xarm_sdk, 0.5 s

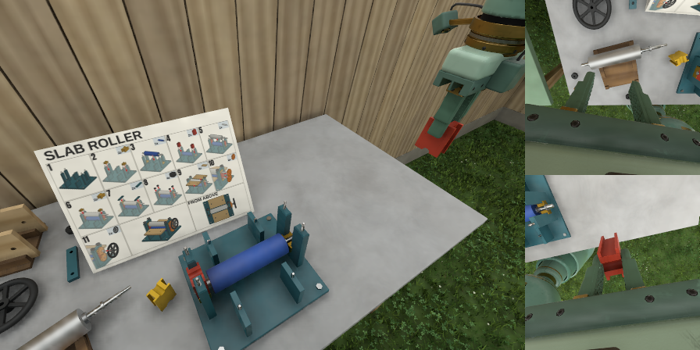R 470 -341 352, 1 0 -100, 41 -91 0, 25. L 319 419 304, 0 0 -100, 19 -98 0, 50. Base. Head -6 43. Camera 153 -8 566, 73 -7 -68, -10 -100 0
right.set_servo_cartesian([469.9, -341.0, 351.9, -179.9, -0.5, 24.5])
right.set_gripper_position(191)
left.set_servo_cartesian([319.5, 419.1, 303.6, -179.8, -0.2, 10.7])
left.set_gripper_position(384)
base.move(0.0, 0.0, 0.0)
head.move(-5.6, 43.1)

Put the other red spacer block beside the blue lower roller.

right.set_servo_cartesian([463.9, -239.9, 317.7, -180.0, -0.4, 24.6])
right.set_gripper_position(138)
left.set_servo_cartesian([319.5, 419.6, 303.3, -179.8, -0.2, 10.7])
